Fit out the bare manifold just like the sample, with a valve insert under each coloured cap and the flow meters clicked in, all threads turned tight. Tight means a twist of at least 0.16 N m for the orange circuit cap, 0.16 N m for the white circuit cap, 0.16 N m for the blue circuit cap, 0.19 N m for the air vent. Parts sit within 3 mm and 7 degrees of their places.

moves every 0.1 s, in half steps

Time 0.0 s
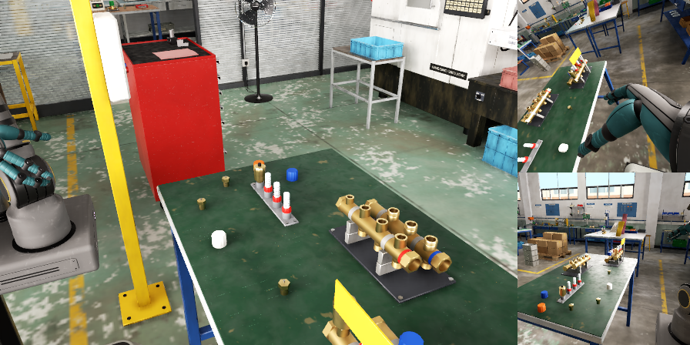C527 R407573411573552545530536412080t513490603i518589604m503590605e338555486

R503500501
Rm500499500
Ri498500500m500484499
Ri496500500m500463488
Ri496500500m501453468
Ri497500500m502464463
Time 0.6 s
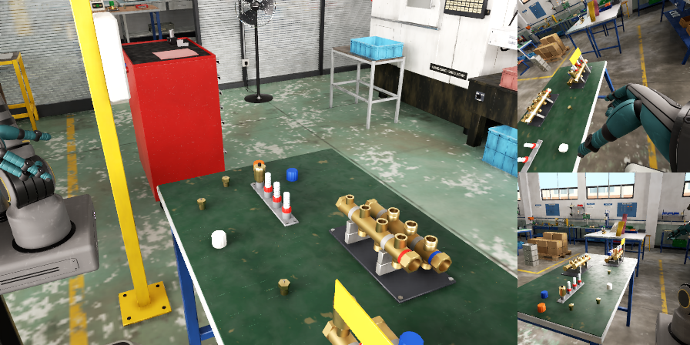C527 R407573411573551545530536412065t513490603i514589604m504545585e338555486

Rm501484473
Rm501496488
Rm500499494
Rm500500496
R502494499
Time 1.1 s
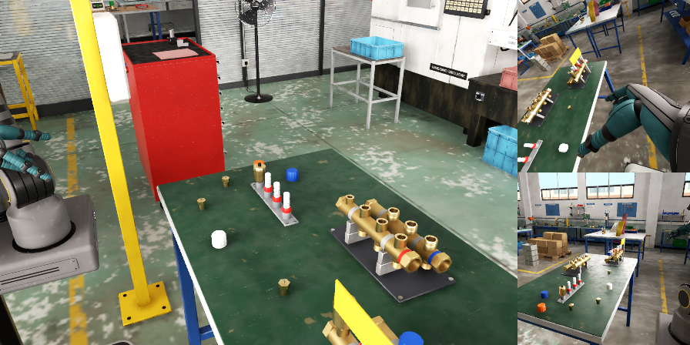C527 R407573411573552545530536412061t513489603i513589604m505537563e338555486

R502480499e502482499
R502462499e502464499
R504448500e500450500
R504444500e499446498
R503448501e500446500
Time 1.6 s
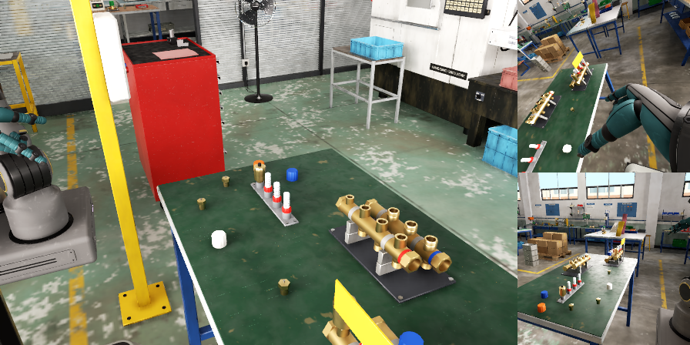C527 R407564411573552545530536412061t513489603i513589604m505537563e338548485

R502462499e498456501
hold
hold
hold
hold
B501498500
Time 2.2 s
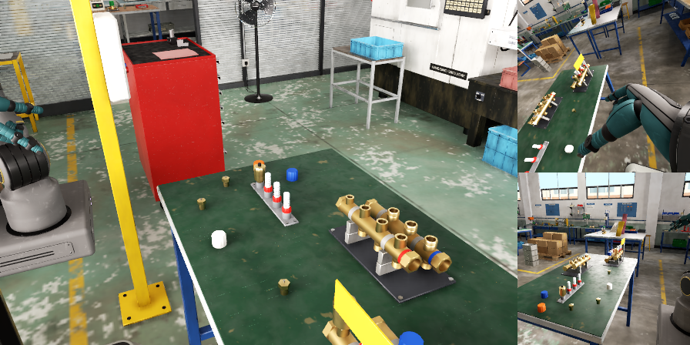C527 R407561410573551545530536412061t513489603i513589604m505537563e338543485

B502492500
B504484500
R505502496 B507475501
B510467501
B512459501
